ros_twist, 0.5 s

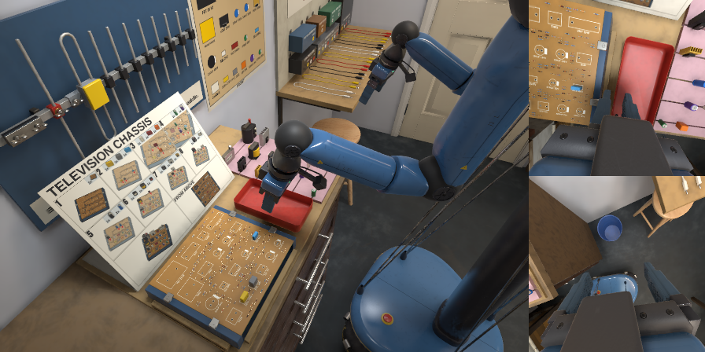R 456 -159 117, 30 0 -96, 0 -100 0, 94. L 422 434 97, 25 6 -97, 21 -98 -1, 24. Base. Camera 64 842 707, 49 -53 -69, -76 -64 -4

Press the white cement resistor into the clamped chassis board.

right_twist: {linear: {x: 0.000, y: 0.000, z: 0.000}, angular: {x: 0.00, y: 0.00, z: 0.00}}
right_gripper: {position: 0.094}
left_twist: {linear: {x: 0.043, y: -0.219, z: 0.001}, angular: {x: 0.00, y: 0.00, z: 0.00}}
left_gripper: {position: 0.024}
cmd_vel: {linear: {x: 0.000, y: 0.000}, angular: {z: 0.000}}
